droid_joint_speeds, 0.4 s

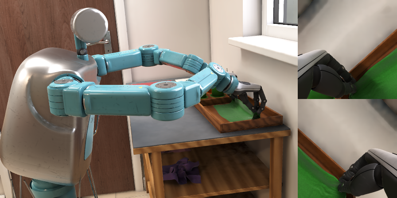R joints 110 25 -87 81 38 -60 65, 784 -100 52, 34 3 -94, 94 7 34, 0, tips 15 40 125, 22 50 126, 2 47 124. L joints 116 23 -96 85 38 -67 80, 768 100 51, 34 3 -94, -94 -8 -34, 0, tips 15 -40 125, 21 -50 126, 3 -46 123. Torso joints 71. Base. Camera 359 -1169 442, 4 96 -28, 99 -7 -9

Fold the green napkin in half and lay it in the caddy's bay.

[-0.11, -0.10, -0.01, -0.24, -0.23, 0.22, 0.06, 1.00, 0.000, 0.000, 0.000, 0.000, 0.000, 0.000, 0.000, 0.000, 0.000, -0.12, -0.08, -0.03, -0.21, -0.25, 0.16, 0.07, 1.00, 0.000, 0.000, 0.000, 0.000, 0.000, 0.000, 0.000, 0.000, 0.000, 0.000, 0.000, 0.000, 0.000]
